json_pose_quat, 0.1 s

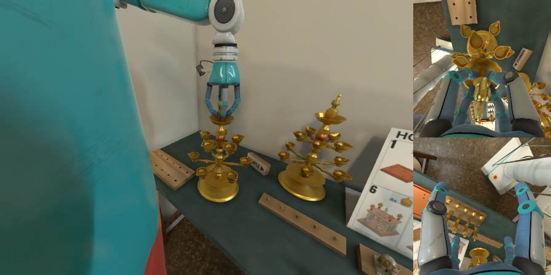R 276 -150 251, 0 0 -100, -8 100 0, 126, tips 0 -73 123, 72 0 123, 0 72 123, -72 0 123. L 350 389 296, 0 0 -100, 49 87 0, 21, tips 0 17 122, 17 0 123, 0 -17 122, -17 0 123. Base. Head 60 28. Camera 121 79 418, 44 76 -47, 87 -50 0
{"right": {"position": [0.276, -0.150, 0.251], "rotation": [0.002, -0.042, 0.999, -0.001], "gripper": 0.126, "thumb": [0.000, -0.073, 0.123], "index": [0.072, 0.000, 0.123], "middle": [0.000, 0.072, 0.123], "ring": [-0.072, 0.000, 0.123]}, "left": {"position": [0.350, 0.389, 0.296], "rotation": [0.001, -0.253, -0.967, 0.000], "gripper": 0.021, "thumb": [0.000, 0.017, 0.122], "index": [0.017, 0.000, 0.123], "middle": [0.000, -0.017, 0.122], "ring": [-0.017, 0.000, 0.123]}, "base": [0.000, 0.000, 0.000], "head": [1.048, 0.492]}

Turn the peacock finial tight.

{"left": {"rotation": [0.001, -0.468, -0.884, 0.000], "gripper": 0.006, "thumb": [0.000, 0.005, 0.116], "index": [-0.002, 0.001, 0.113], "middle": [0.000, 0.000, 0.113], "ring": [0.002, 0.001, 0.113]}}
